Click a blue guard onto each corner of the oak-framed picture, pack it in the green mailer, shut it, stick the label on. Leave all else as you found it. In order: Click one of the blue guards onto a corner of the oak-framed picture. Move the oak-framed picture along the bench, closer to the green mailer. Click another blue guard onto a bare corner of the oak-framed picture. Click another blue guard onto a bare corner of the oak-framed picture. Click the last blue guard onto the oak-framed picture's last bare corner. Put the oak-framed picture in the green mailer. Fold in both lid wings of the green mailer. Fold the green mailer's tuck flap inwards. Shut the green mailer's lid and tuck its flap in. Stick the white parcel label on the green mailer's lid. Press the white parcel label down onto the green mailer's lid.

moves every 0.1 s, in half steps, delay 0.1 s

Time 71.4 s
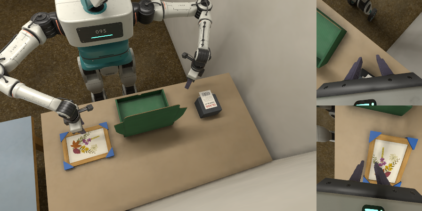C566 R425768328500600500531500405040e357683354 L572758400500600500545500589054e579687474

R498544502
R500536500
R500526500
R500514500
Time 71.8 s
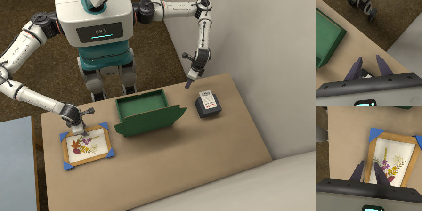C566 R425777328500600500531500405040e358688354 L572758400500600500545500589054e579687474

hold
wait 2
R498504500500500500469
hold
hold
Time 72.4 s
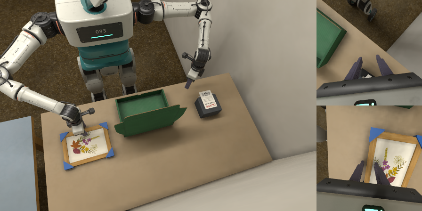C566 R425778328500600500531500405040e357688354 L572758400500600500545500589054e579687474

hold
hold
hold
hold
hold
